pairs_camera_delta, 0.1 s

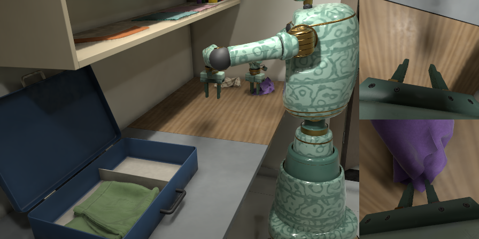R 467 -169 2157, 9 92 39, 73 20 -65, 28. L 165 -120 1737, 6 91 41, -90 -13 43, 50. Base. Camera 748, -9 -92 -39

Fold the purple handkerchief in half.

R: position x=+0 y=+1 z=+0 rotation rx=+0.0 ry=+0.0 rz=+0.1 grip=+1 | L: position x=+0 y=+0 z=+0
